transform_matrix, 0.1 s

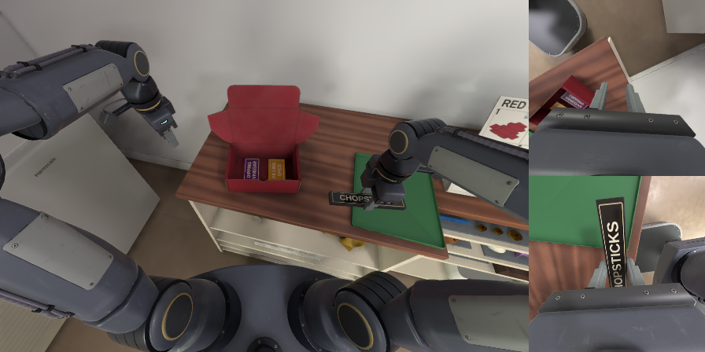R 313 -273 915, 0 0 -100, -100 8 0, 35. L 468 268 983, 9 0 -100, 71 70 7, 33. Base. Head 0 55. Camera 44 0 1407, 57 0 -82, 0 -100 0
right matrix: -0.081 -0.997 0.003 0.313 -0.997 0.081 -0.002 -0.273 0.002 -0.003 -1.000 0.915; gripper: 0.035
left matrix: -0.693 0.715 0.093 0.468 0.718 0.696 -0.002 0.268 -0.066 0.065 -0.996 0.983; gripper: 0.033
base: 0.000 0.000 0.000
head: 0.002 0.960

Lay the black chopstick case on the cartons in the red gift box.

right matrix: -0.038 -0.999 0.001 0.331 -0.999 0.038 0.007 -0.222 -0.007 -0.001 -1.000 0.924; gripper: 0.033
left matrix: -0.693 0.715 0.093 0.468 0.718 0.696 -0.002 0.268 -0.067 0.065 -0.996 0.983
